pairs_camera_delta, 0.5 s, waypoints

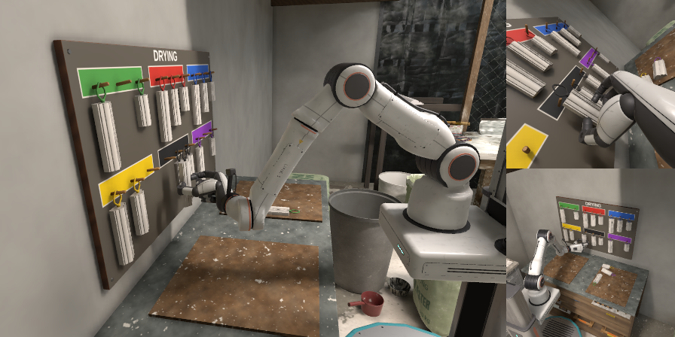R -226 43 1016, -97 -6 23, 24 -33 91, 26, tips 24 34 155, 24 98 156, 9 64 89, -15 61 79, -31 60 72. Base. Camera 1382, -1 -95 -32

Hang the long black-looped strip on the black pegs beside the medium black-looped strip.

position x=-16 y=+6 z=+6 grip=-15 thumb thumb_x=+1 thumb_y=+8 thumb_z=-2 index index_x=+1 index_y=-8 index_z=-3 middle middle_x=+0 middle_y=+0 middle_z=+0 ring ring_x=+0 ring_y=+1 ring_z=+0 little little_x=+1 little_y=-1 little_z=+1 | base forward=+0 left=+0 turn_left=+0.0
